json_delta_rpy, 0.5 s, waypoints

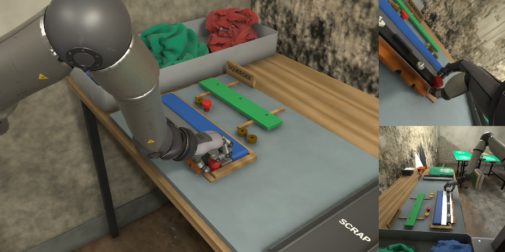R 472 -247 48, 32 0 -95, 95 0 32, 34, tips 13 16 105, 20 63 106, 6 63 105, -8 34 56. Base. Camera 85 -756 582, 44 69 -57, 83 -55 -3

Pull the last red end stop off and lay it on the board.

{"arm": {"position": {"x": -1.6, "y": 0.3, "z": -20.6}, "grip": 0.13, "thumb": {"thumb_x": -0.5, "thumb_y": 6.6, "thumb_z": -0.4}, "index": {"index_x": 0.1, "index_y": -9.0, "index_z": -0.8}, "middle": {"middle_x": 0.0, "middle_y": -6.2, "middle_z": 0.0}, "ring": {"ring_x": 0.0, "ring_y": 0.0, "ring_z": -0.2}}, "base": {"forward": -0.1, "left": 0.1, "turn_left": 0.0}}
